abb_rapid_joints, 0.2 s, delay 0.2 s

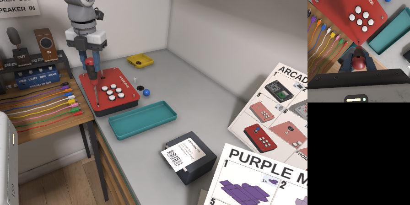R joints -34 20 119 0 41 165, 427 252 225, 1 1 -100, 76 -65 0, 31. Torso joints 570. Base. Camera 319 -346 554, 40 66 -63, 88 -48 6
MoveAbsJ [-34.4,20.1,118.9,0.1,40.5,164.8], vmax, fine, tool0;
g_MoveTo 31.0;
Set_torso [570.2];
Set_base [0.0,0.0,0.0];

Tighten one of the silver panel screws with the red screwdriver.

MoveAbsJ [-34.4,19.5,118.6,0.2,41.5,153.2], vmax, fine, tool0;
g_MoveTo 21.6;
Set_base [-0.2,0.0,0.0];
